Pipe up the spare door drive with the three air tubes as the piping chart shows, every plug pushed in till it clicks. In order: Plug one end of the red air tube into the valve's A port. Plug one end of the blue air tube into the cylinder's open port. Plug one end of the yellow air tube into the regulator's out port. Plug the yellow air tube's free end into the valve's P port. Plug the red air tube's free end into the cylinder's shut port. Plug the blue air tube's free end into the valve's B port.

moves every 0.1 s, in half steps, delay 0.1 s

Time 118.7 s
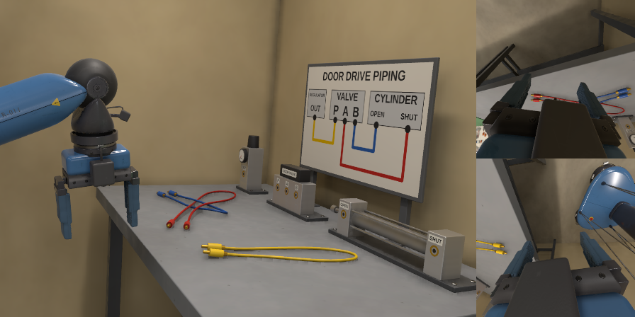C507 R450556448504598517413512452094e379521404 L421556559527596500509497600094e353524503

hold
B502501501
B505502505
B510504510
B516506515
B522508519
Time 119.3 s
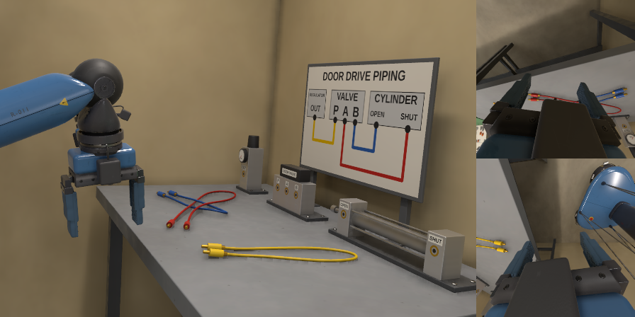C507 R455555455504598517415512449094e384521407 L422555564527596501506497600094e356524505

B526510523
B529512526
B532513529
B534514532
B536515534
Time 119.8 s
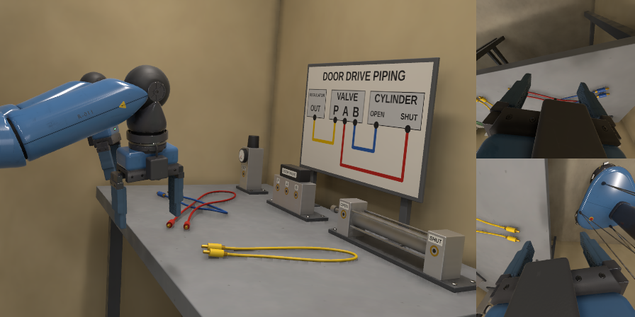C507 R469556474502598517420512441094e404521421 L425556580527596504496497600094e365524516

B536515534
B537515534
B537515534
B535515533
B532514530
